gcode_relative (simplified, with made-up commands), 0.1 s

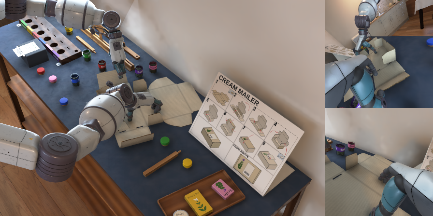R 843 -26 23, 1 18 -98, 99 15 3, 102, tips 19 -4 152, 30 118 155, 5 118 153. L 807 234 58, 0 -3 -100, 0 100 -3, 32, tips 24 -22 136, 24 -94 138, 9 -54 93. Base. Camera 502 -1241 1324, 24 66 -71, 94 -34 0

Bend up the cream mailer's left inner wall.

T1 G91 G1 X0.0 Y0.0 Z0.0 A0.0 B0.0 C0.0 S100.0
T2 G91 G1 X-0.3 Y-10.3 Z0.3 A6.8 B0.1 C0.1 S17.0
